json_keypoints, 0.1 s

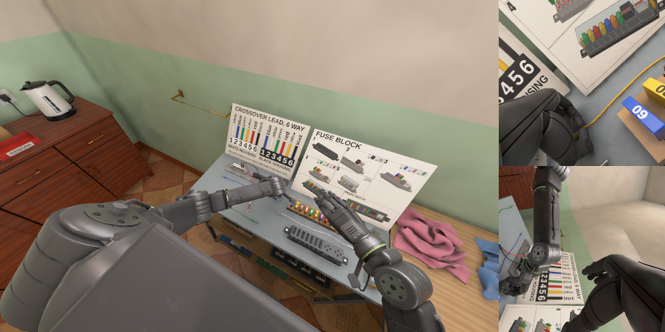R 417 -65 243, 73 27 -63, 11 86 50, 81, tips 13 -10 103, 18 89 104, 3 90 105, -11 90 102, -24 88 86. L 559 102 -3, 0 0 -100, -100 3 0, 0, tips 15 -32 90, 16 -46 91, 6 -37 55, -8 -34 50, -18 -33 45. Base. Head 29 50. Camera 120 37 699, 56 31 -77, 48 -88 0
{"right": {"points": [330.3, -97.8, 319.2, 411.9, -108.5, 218.5, 422.9, -21.9, 268.3], "thumb": [12.6, -10.4, 103.3], "index": [17.7, 89.0, 104.3], "middle": [3.3, 89.7, 105.3], "ring": [-10.5, 89.9, 102.2], "little": [-23.6, 87.9, 85.7]}, "left": {"points": [559.2, 101.8, 116.9, 549.2, 102.3, -3.1, 569.2, 101.8, -3.1], "thumb": [15.0, -32.1, 89.6], "index": [15.8, -46.0, 90.8], "middle": [5.7, -36.9, 55.4], "ring": [-8.1, -33.8, 50.4], "little": [-17.7, -33.1, 45.5]}, "base": [0.0, 0.0, 0.000], "head": [0.504, 0.873]}

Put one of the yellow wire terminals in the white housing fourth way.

{"right": {"points": [330.4, -97.5, 319.3, 411.9, -108.3, 218.5, 422.9, -21.6, 268.3], "thumb": [12.5, -10.3, 103.3], "index": [17.8, 89.0, 104.3]}, "left": {"points": [559.0, 102.0, 123.1, 548.6, 102.6, 3.1, 568.9, 102.1, 3.1], "thumb": [15.0, -38.1, 86.6], "index": [16.8, -40.0, 87.8], "middle": [5.7, -36.9, 56.4], "ring": [-8.2, -34.7, 49.5], "little": [-17.6, -33.8, 45.3]}, "base": [0.0, -0.1, 0.000], "head": [0.503, 0.873]}
